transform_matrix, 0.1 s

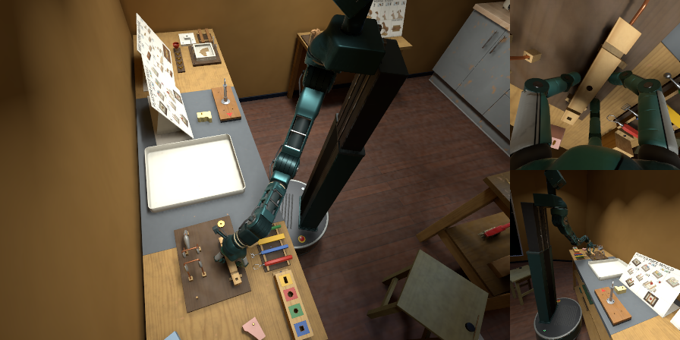R 308 547 849, 10 6 -99, -86 -49 -12, 50, tips 0 -34 152, 28 16 151, -29 17 151. Base. Camera 242 840 1863, 2 -58 -82, -99 -13 6
matrix: 0.495 -0.863 0.102 0.308 -0.869 -0.492 0.056 0.547 0.002 -0.117 -0.993 0.849; gripper: 0.050; thumb: 0.000 -0.034 0.152; index: 0.028 0.016 0.151; middle: -0.029 0.017 0.151
base: 0.000 0.000 0.000

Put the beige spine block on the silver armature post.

matrix: 0.495 -0.863 0.104 0.308 -0.869 -0.492 0.058 0.548 0.001 -0.119 -0.993 0.845; gripper: 0.054; thumb: 0.000 -0.035 0.153; index: 0.031 0.018 0.153; middle: -0.030 0.018 0.152
